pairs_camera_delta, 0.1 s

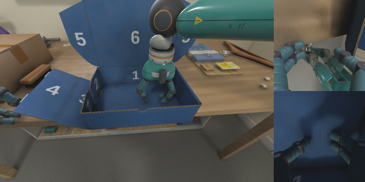R 61 25 375, 1 74 67, 100 -6 6, 40, tips 0 -29 145, 12 28 146, -12 28 146. L -333 57 296, 62 56 55, 78 -50 -38, 60, tips 0 39 146, 12 -38 146, -12 -37 146. Base. Head 0 42. Camera 1039, 0 -74 -67

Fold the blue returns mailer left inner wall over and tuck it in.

R: position x=+1 y=+9 z=+5 rotation rx=-0.3 ry=+0.1 rz=-0.2 grip=+7 thumb thumb_x=+0 thumb_y=-5 thumb_z=+1 index index_x=+0 index_y=+1 index_z=+1 middle middle_x=+0 middle_y=+3 middle_z=+1 | L: position x=+21 y=-11 z=-7 rotation rx=-0.1 ry=-0.1 rz=+0.1 grip=+1 thumb thumb_x=+0 thumb_y=+0 thumb_z=+0 index index_x=+0 index_y=+0 index_z=+0 middle middle_x=+0 middle_y=+0 middle_z=+0 | base forward=+0 left=+0 turn_left=+0.0
